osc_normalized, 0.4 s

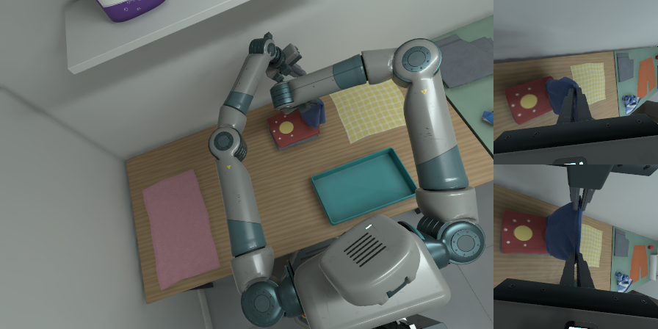R 651 -139 295, 28 -52 -81, -8 -85 52, 6. L 784 -141 296, 7 -53 -84, -2 -85 53, 7. Base. Camera 97 115 1207, 41 7 -91, -30 -93 -20

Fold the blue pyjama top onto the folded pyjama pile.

[0.004, -0.012, -0.004, 0.000, 0.000, 0.000, 0.90, 0.003, -0.012, -0.005, 0.000, 0.000, 0.000, 0.90, 0.000, 0.001, -0.001]
